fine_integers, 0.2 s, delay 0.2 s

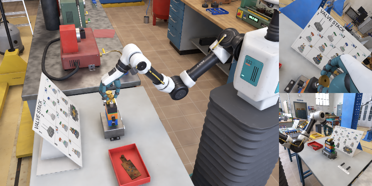R 560 -329 1051, 0 1 -100, 97 -23 0, 23, tips 16 28 124, 24 65 125, 6 68 125, -10 42 56, -22 41 51. Base. Camera 906 539 1725, -41 -71 -58, -88 48 2
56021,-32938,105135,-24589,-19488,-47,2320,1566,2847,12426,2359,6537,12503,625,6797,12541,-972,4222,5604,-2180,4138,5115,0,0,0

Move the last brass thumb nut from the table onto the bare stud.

55966,-32973,104487,-24683,-19394,88,854,1589,3564,12275,2271,6214,12428,620,6409,12396,-980,4239,5576,-2136,4118,5182,-7,17,5
